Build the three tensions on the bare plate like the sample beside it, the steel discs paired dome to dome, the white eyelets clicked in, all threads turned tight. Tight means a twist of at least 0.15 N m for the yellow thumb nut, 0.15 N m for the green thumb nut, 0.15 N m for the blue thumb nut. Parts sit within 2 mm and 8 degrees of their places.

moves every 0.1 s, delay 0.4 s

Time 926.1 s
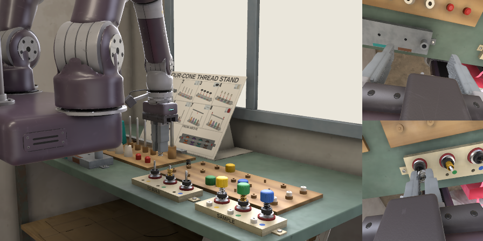C510 R488569558501600500565500424013e476455519 L443547612500600500565500424094e420437572

hold
R499499499
hold
hold
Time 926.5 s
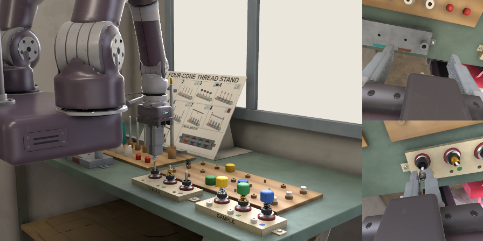C510 R484571557500600500565500424013e474455520 L443547613500600501565500424094e420437572

hold
R500503499
R500507498
R500512498
R500516499
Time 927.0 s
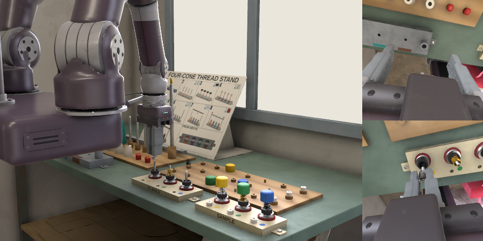C510 R484571557500600500565500424013e474455520 L443547612500600501565500424094e420437572

R500514499
R500509499
R500506499
R500505499
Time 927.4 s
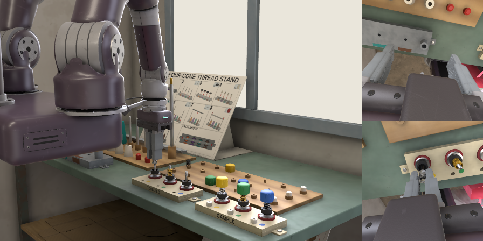C510 R484575557500600500565500424013e475458521 L443547612500600501565500424094e420437572

hold
hold
hold
hold
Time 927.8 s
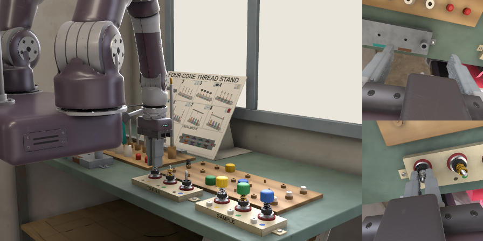C510 R484580557500600500565500424013e475461523 L443547612500600501565500424094e420437572

hold
R500499498
R501499498
hold
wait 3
